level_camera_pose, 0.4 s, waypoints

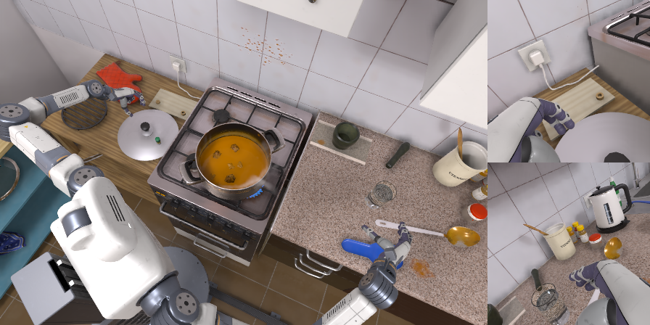R 473 925 250, -6 50 86, 100 0 7, 96, tips 15 -12 123, 21 106 124, 4 106 125, -13 107 122, -28 104 102. L -435 1181 854, 29 94 -19, -55 0 -83, 60, tips 15 -9 124, 24 -84 125, 6 -85 125, -10 -40 67, -21 -39 59. Base. Camera 1326, 4 89 45, 100 -5 0
R618731313494550586600500507096t500500500i500500500m500500500r500500500l500500500 L391795464529594481445500417060t500500500i500500500m500500500r500500500l500500500 B500500500

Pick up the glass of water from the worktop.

Lr499500500 B528440530
